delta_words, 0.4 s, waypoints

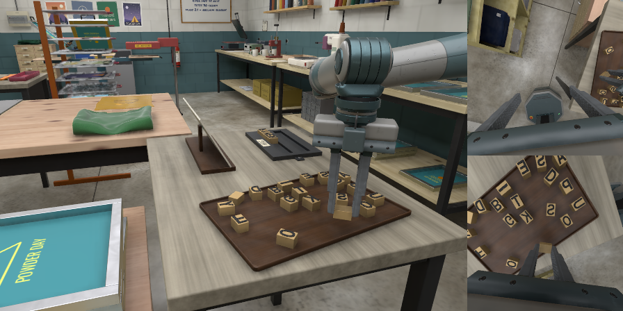R 200 305 538, -1 100 0, 95 0 -30, 31. L 364 142 316, 0 100 0, -64 0 77, 128. Base. Camera 361, 0 35 94, 100 1 0

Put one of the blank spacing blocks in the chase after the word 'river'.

R left 11 up 17 away 82 ccw 6 tipleft 1 close 30 L right 0 B500500500
